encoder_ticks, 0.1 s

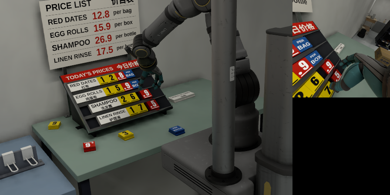R joints 5 13 20 116 128 -48 -35, 500 17 135, 40 19 -89, 8 -98 -17, 54, tips 13 6 104, 18 73 105, 3 73 105. Torso joints 512. Base. Camera -639 706 574, 81 -48 -34, -53 -84 -7
2101,2199,2276,3363,3509,1503,1646,54,13,6,104,18,73,105,3,73,105,512,0,0,2048

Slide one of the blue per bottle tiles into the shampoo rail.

2086,2166,2298,3462,3565,1415,1627,54,13,6,104,18,73,105,3,73,105,512,0,0,2048
